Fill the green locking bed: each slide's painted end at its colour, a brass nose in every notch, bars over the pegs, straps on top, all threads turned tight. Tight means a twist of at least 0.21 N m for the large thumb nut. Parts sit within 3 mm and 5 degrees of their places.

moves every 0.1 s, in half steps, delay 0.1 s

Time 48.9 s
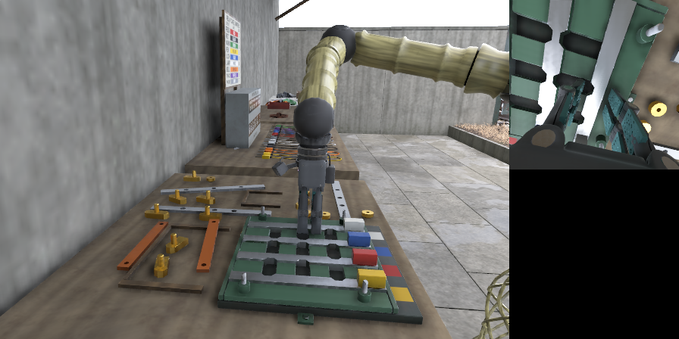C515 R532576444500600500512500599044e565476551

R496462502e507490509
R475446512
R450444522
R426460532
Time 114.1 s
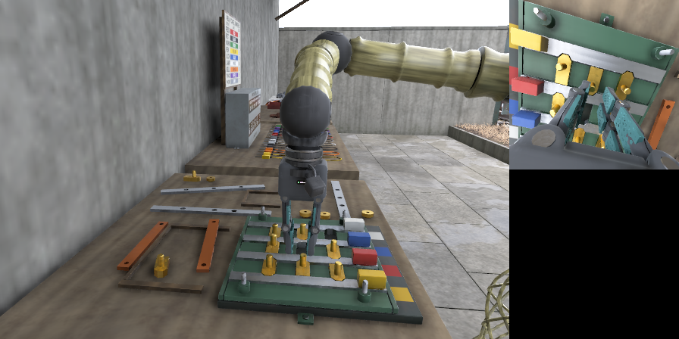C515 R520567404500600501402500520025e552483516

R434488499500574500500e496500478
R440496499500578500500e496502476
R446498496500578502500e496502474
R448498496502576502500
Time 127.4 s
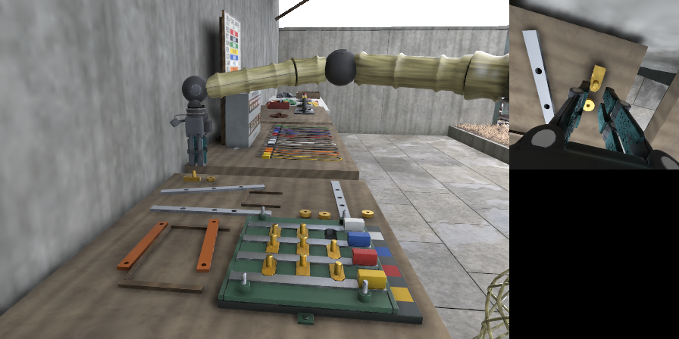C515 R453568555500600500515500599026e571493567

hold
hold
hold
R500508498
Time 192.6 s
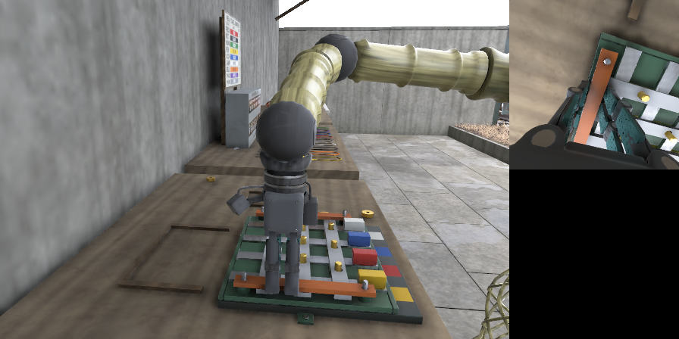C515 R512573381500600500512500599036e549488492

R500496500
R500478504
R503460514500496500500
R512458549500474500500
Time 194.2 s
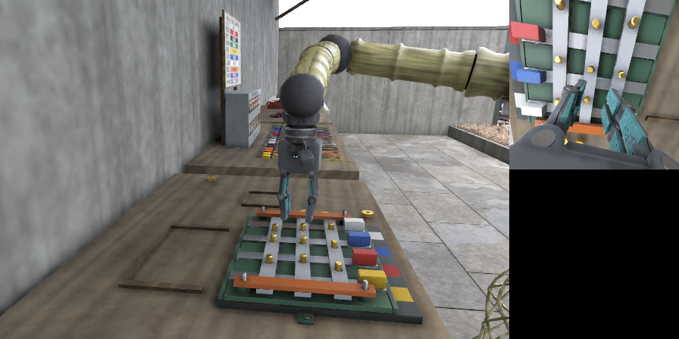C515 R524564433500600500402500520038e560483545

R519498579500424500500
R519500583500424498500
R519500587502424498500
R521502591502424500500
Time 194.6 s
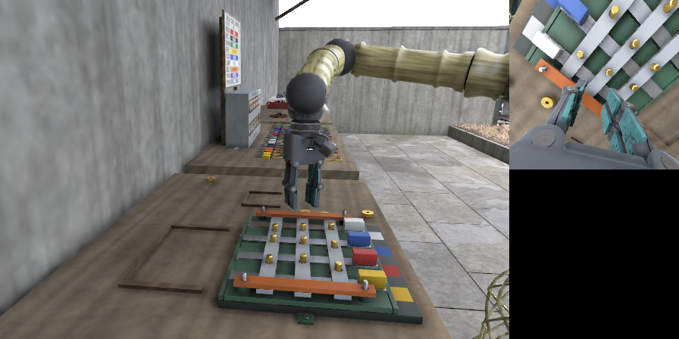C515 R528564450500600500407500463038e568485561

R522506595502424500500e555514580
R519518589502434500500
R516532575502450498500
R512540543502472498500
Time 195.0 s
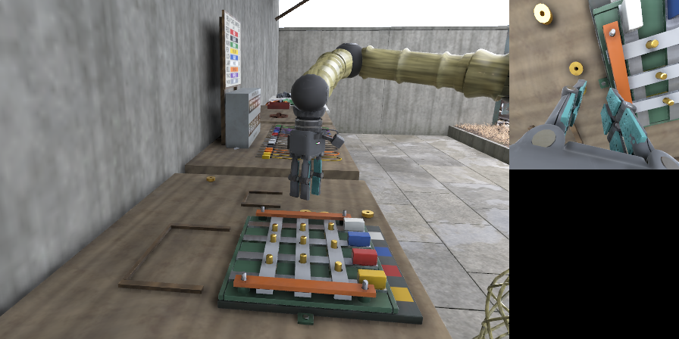C515 R533566470499600500440500420038e580488578

R505540516500490500500
R500524502
hold
R500500498
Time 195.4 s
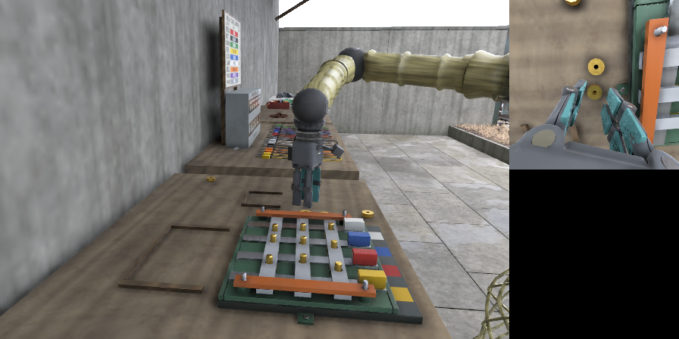C515 R534573476500600500451500413038e583491582

hold
hold
hold
R502510500502500500504
R502520498
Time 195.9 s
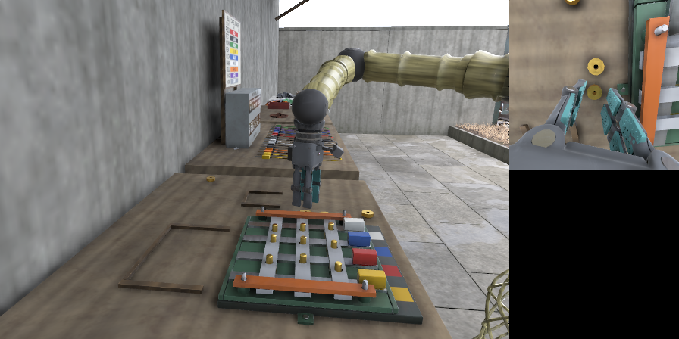C515 R534574476500600500451500413038e583491582

R500524498
R500522498
R500518500
R502514500
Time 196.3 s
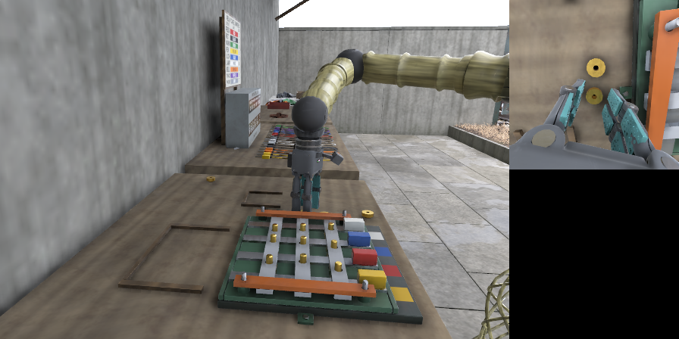C515 R534578476500600501451501413042e582492581

R502510498
R500506498e500510502
hold
hold
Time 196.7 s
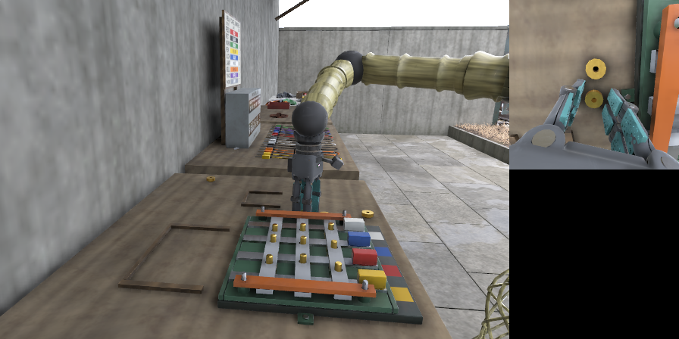C515 R534581476500600501451501413042e582494581

hold
R502500498500500500460
R502500500500500500460
R500500500500500500460
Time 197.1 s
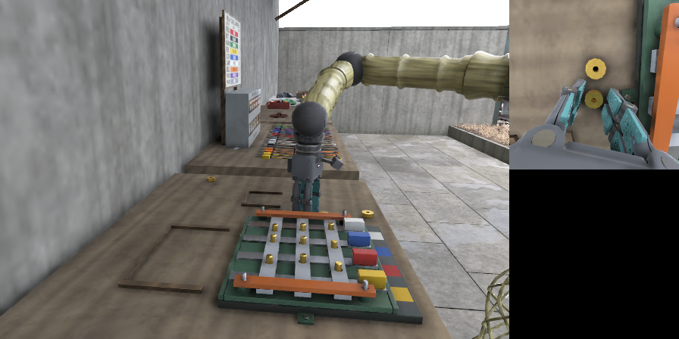C515 R534581476500600501451501413032e582494581

hold
R500494498
R500476498
R498452496500498500500
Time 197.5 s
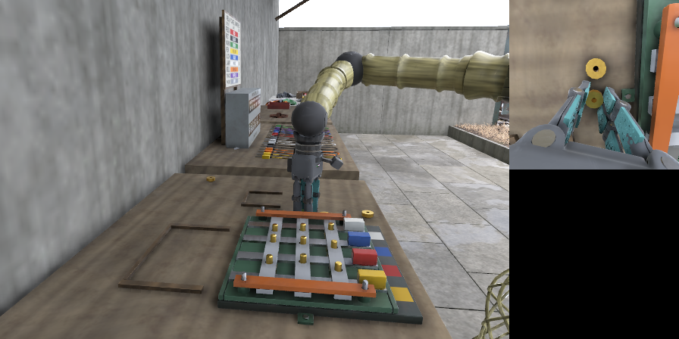C515 R534580476500600501451501413025e582494581

R485428487500486500500
R468420477500472500500
R449436464500450500500e473480464
R438464457500432500500
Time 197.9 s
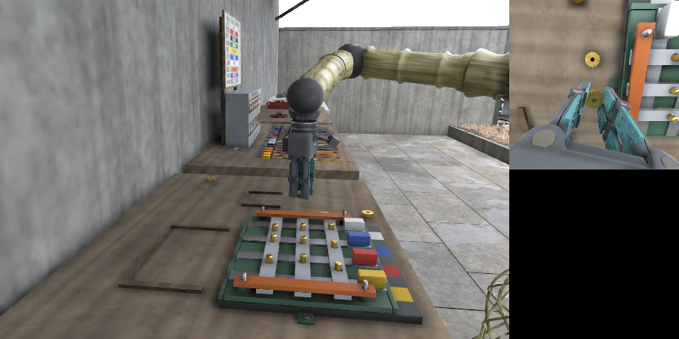C515 R529565472500600501465500406025e581488579

R436488455502424500500
R436494455500424502500
R436500455500426502500
R438504457500432502500e463512445
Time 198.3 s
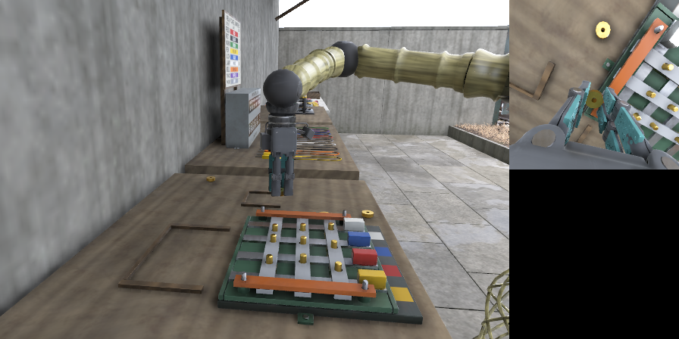C515 R515562463500600501520501402025e573486568

R453514468500454502500
R472520480498476502500
R489514491
R498504498500498500500
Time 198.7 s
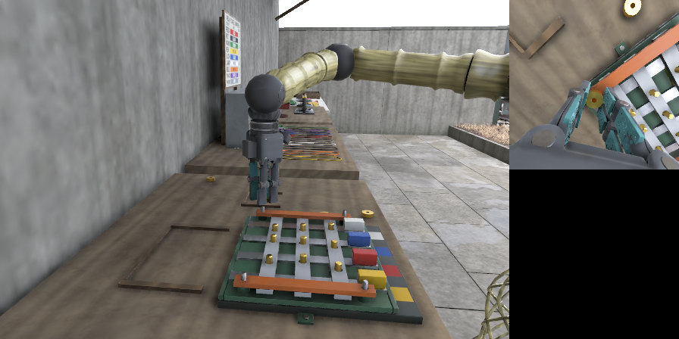C515 R506565457500600500548501412025e567489559

hold
hold
R502500500
R502502500
R502508500
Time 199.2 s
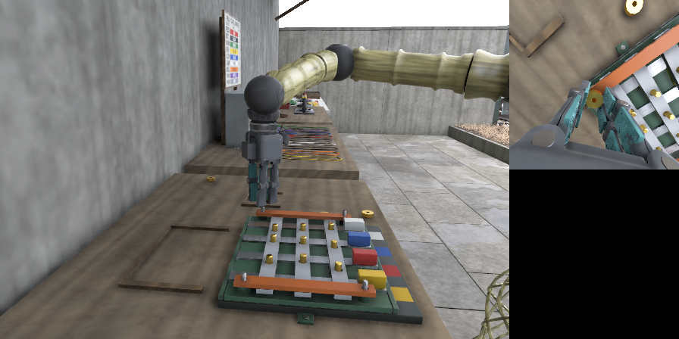C515 R506565457500600501548501413025e566489559

R502512498
R500512498
R500510500
R502508500
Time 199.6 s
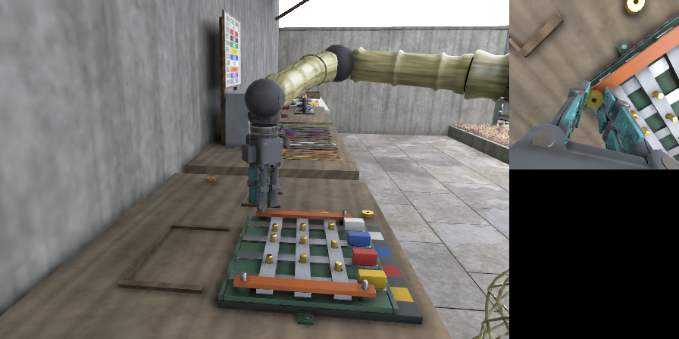C515 R506567457500600501548501413025e566490558

hold
hold
R502500500500542500500
R502500500500586500500
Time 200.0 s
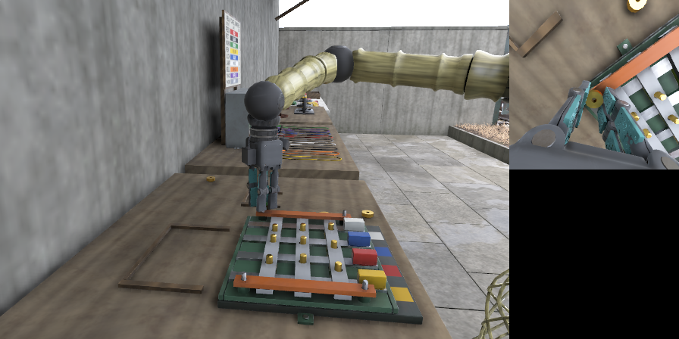C515 R506569457500600501548501412025e566490558

R502500500500600500500e500498500
R502500500500602500500
R502500500500602500500
R502500500500602500500e500500500
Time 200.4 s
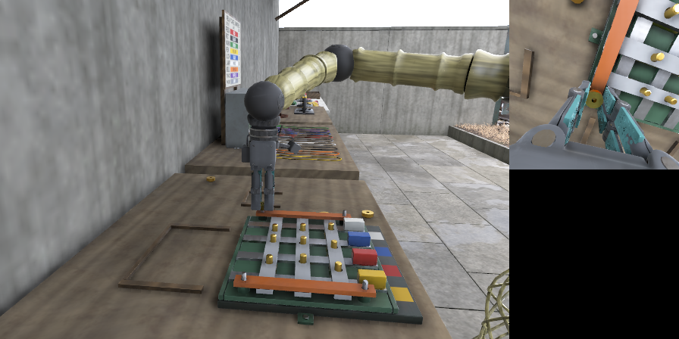C515 R506569457500600501481501402025e566489558

R502500500500602500500
R502500500500602500500
R502500500500602500500
R502500500500602500500e500494498
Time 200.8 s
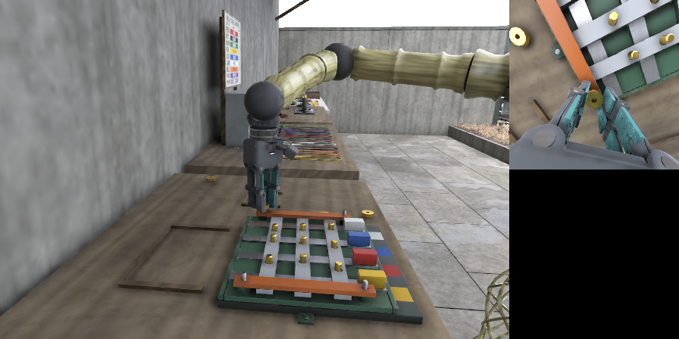C515 R506569457500600501418500442025e566488558

R502500500500602500500
R502500500500602500500e500500500
R502500500500602502500
R502500500500602502500
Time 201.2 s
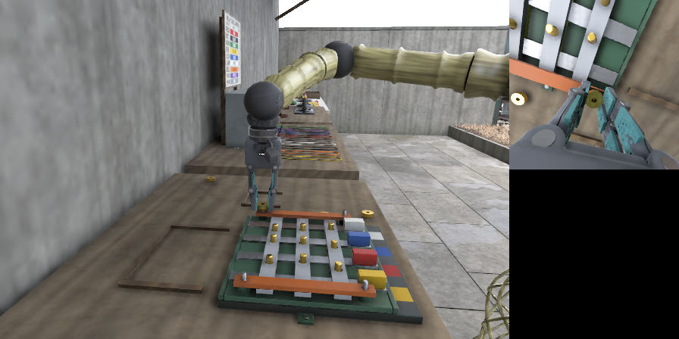C515 R506569457500600501401500515025e566487558

R502500500500602500500
R502500500500600500500e500494498
R502500500500600500500
R502500500500602500500e500494498
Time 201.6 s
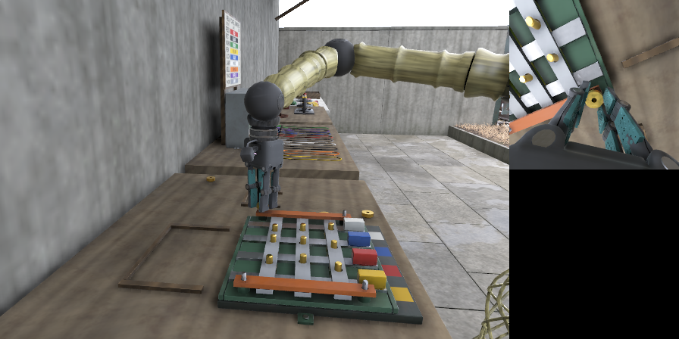C515 R506569457500600500447500585025e566485557

R502500500500602500500
R502500500500602500500e500498500
R502500500500602500500
R502500500500602500500
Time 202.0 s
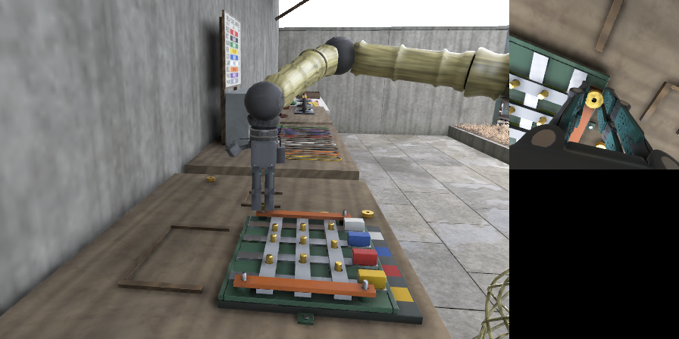C515 R506569457500600500512500599025e566484557

R502500500500600500500
R502500500500600500500e502494502
R502500500500602500500
R502500500500602502500
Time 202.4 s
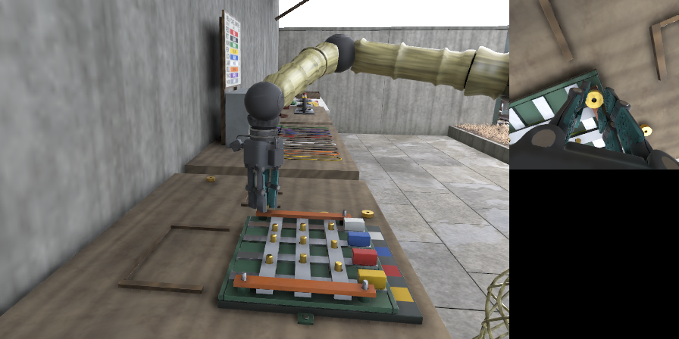C515 R506569457500600500577500564025e566482556

R502500500500602502500e500494498
R502500500500582500500
R502500500500542500500
hold
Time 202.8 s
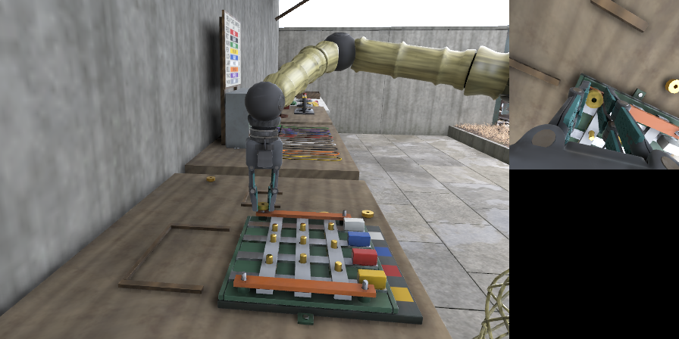C515 R506569457500600501600501498025e566481556

hold
R502498500500488500513
R502500500500472500500
R502498500500442500500
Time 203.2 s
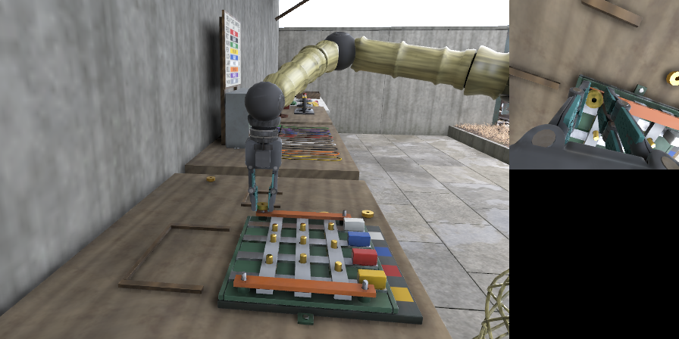C515 R506569457500600501600500496027e566481556

R500498498500412500500
R500498498500400500500
R500500498500398500500e500512504
R500500500500398500500
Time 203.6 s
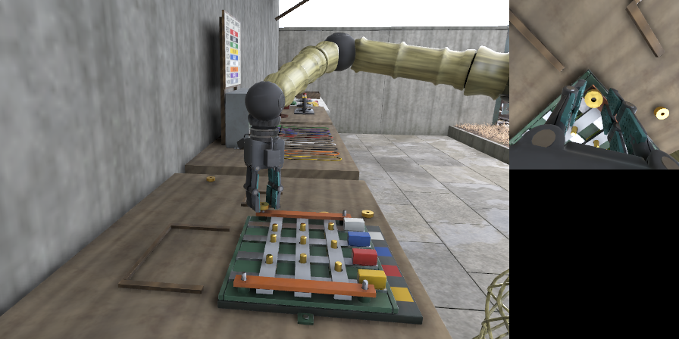C515 R506569457500600500586500551038e566481556

R500498500502398500500
R500496498500398500500e500510504
R502498498500398500500
R502500500500398500500
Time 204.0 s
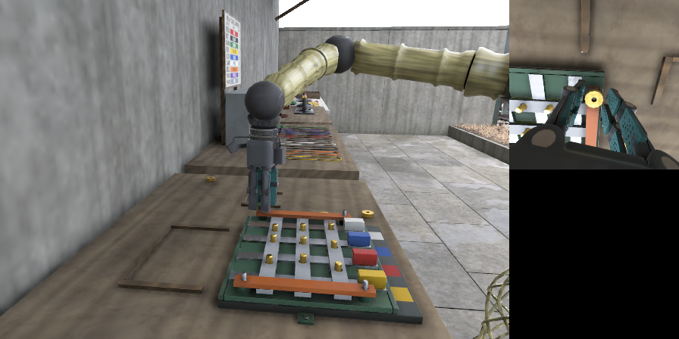C515 R506568457500600500526500597038e566484557

R500500500500398500500
R500500500500398500500e500514504
R500498500500398500500
R500500500502398500500
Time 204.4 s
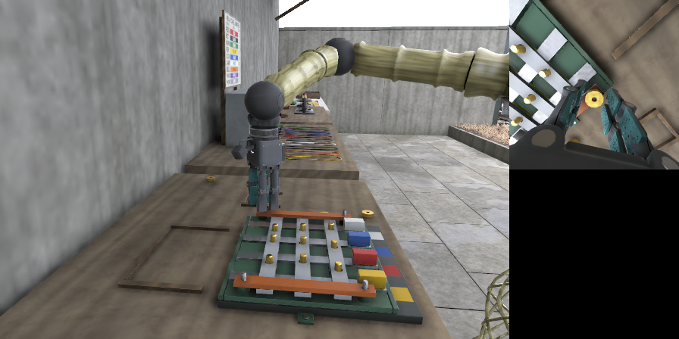C515 R506569457500600500443500582038e566486558

R500500500502398500500
R502500498500398500500e500508502
R502498498500398500500
R500500500500398500500
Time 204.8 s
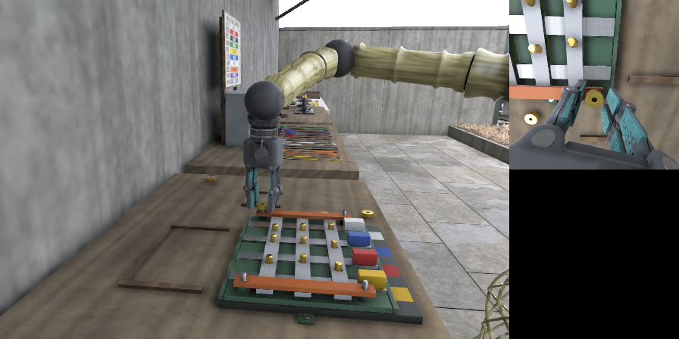C515 R506568457500600501404500529038e566487558

R500500500500398500500e500508502
R500500498500398500500
R502500500500398500500
R500498500502398500500e500508502
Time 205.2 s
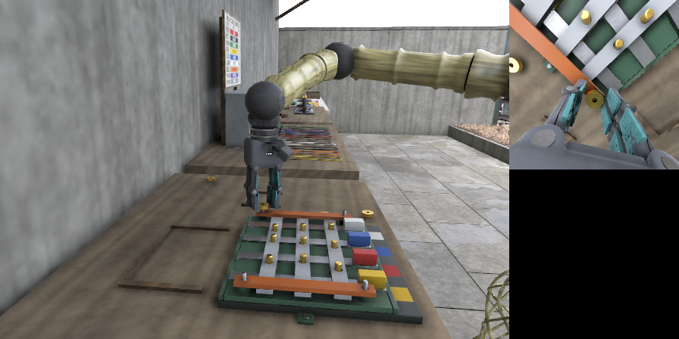C515 R506569457500600500411500454038e566488558

R500498500502400500500
R500500498500400500500
R500500498500398500500
R502498500502398500500e500508502
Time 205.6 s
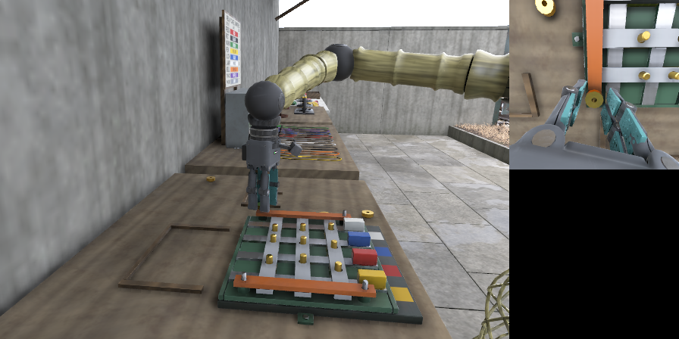C515 R506568457500600501468500405038e566489558

R500498500502398500500
R500502500500398500500
R500500500500398500500
R502500500500418500500
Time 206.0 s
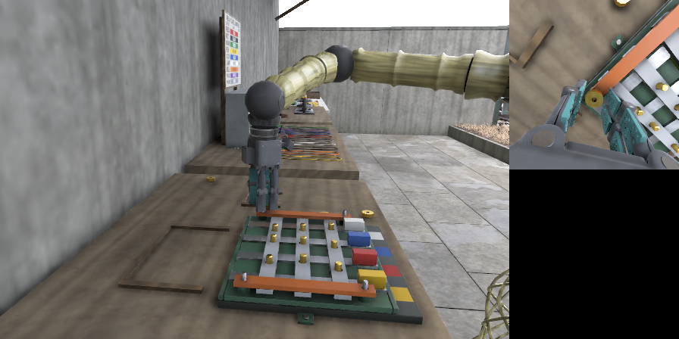C515 R506568457499600501544501410038e566490558

R502500498500458500500
R502500498500488500500
hold
hold
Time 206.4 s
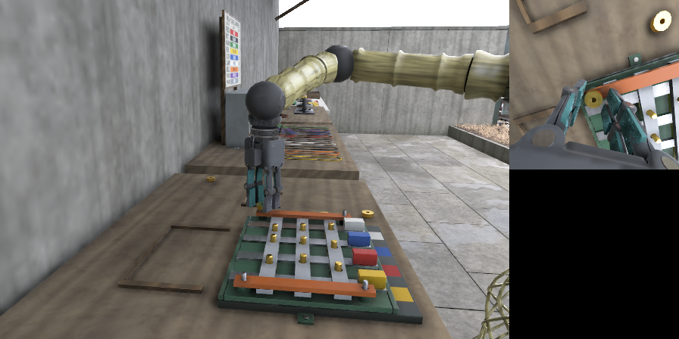C515 R506568457499600500574501433038e566490559

R500500500500512500462
R500500500500528500500e500508502
R500500500500558500500
R502500500500586500500
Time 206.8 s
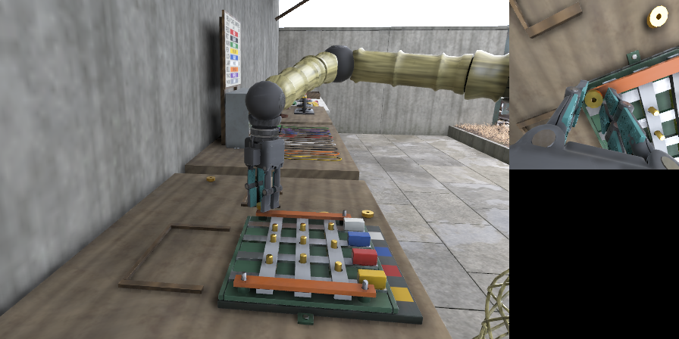C515 R506568457499600500567501426026e566491559

R502500498500600500500
R502500498500602500500
R502500500500602500500e500502500
R502500500500602500500
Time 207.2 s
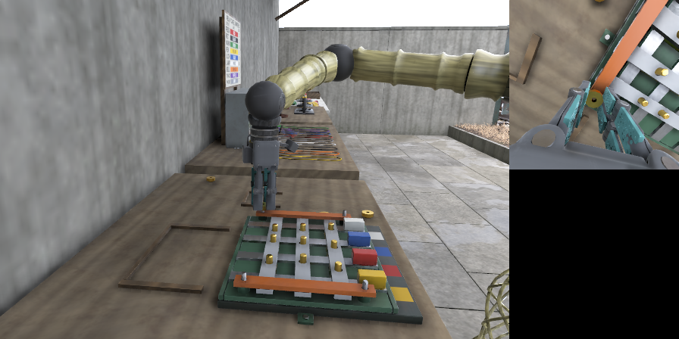C515 R506568457499600501504501400025e566489558

R502500500498604500500
R502500500498602500500
R502500500500602500500
R502500500500602500500e500500500
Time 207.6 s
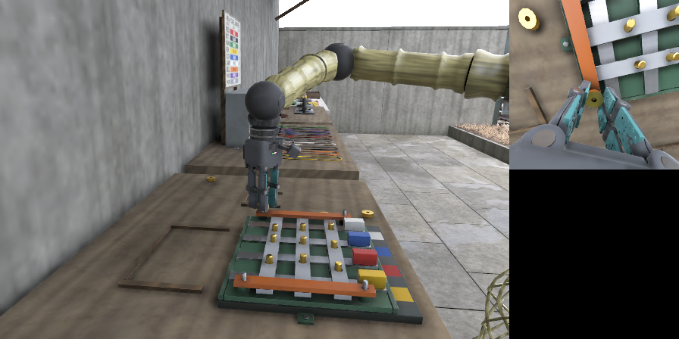C515 R506569457499600501433500426025e566488558

R502500500498602500500
R502500500498602500500
R502500500500602500500
R502500500500602500500e500498500
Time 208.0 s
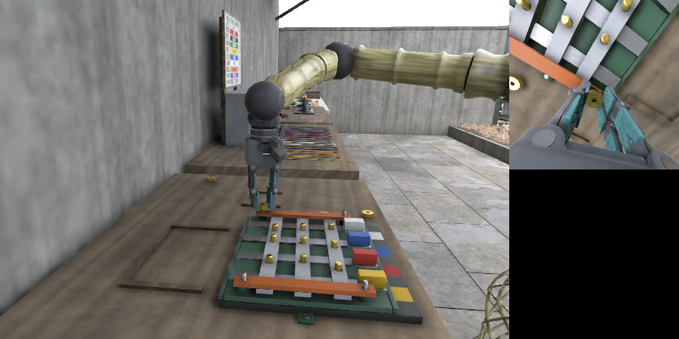C515 R506569457500600500400500494025e566487558

R502500500500602500500
R502500500500602500500
R502500500500604500500
R502500500500604500500e500494498
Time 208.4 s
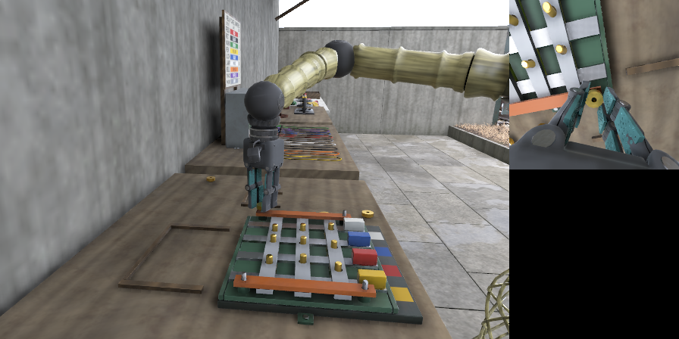C515 R506569457500600500424499565025e566486557

R502500500500602500500
R502500500500602500500
R502500500500602500500e500494498
R502500500500602500500
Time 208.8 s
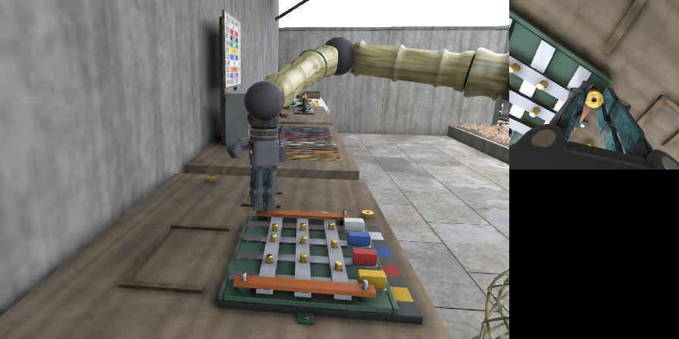C515 R506569457500600500492500600025e566484557

R502500500500602500500e500494498
R502500500500602500500
R502500500500602502500e500494498
R502500500500602502500
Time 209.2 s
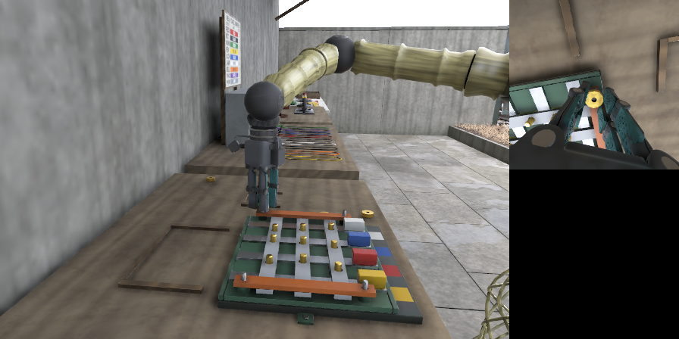C515 R506569457500600500563500577025e566483557

R502500500498602500500
R502500500498602500500e500494498
R502500500500582500500
R502500500500542500500
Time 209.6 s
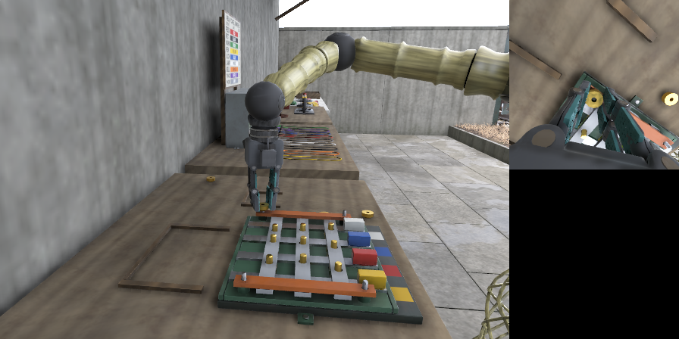C515 R506569457499600500599501511025e566481556

R502500500500512500500
hold
hold
R502500500500488500513
